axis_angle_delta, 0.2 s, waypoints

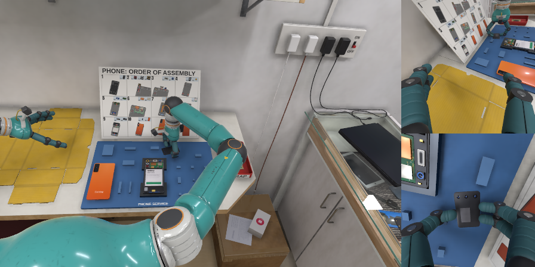R 590 -288 7, 2 1 -100, 98 19 2, 36, tips 0 -27 129, 12 25 131, -12 25 131. L 580 127 154, 43 -75 -50, -90 -40 -18, 126, tips 0 75 145, 12 -74 147, -12 -74 147. Base. Camera -247 -166 849, 73 -21 -65, -19 -98 11

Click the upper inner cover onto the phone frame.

right position: -0.1 0.0 -0.1; rotation: -0.42 0.91 0.01 0.2; gripper: 2.1; thumb: 0.0 0.3 -0.1; index: 0.0 -0.3 -0.1; middle: 0.0 -0.3 -0.1
left position: 0.0 0.0 0.0; thumb: 0.0 0.0 0.0
base: 0.0 0.0 0.0
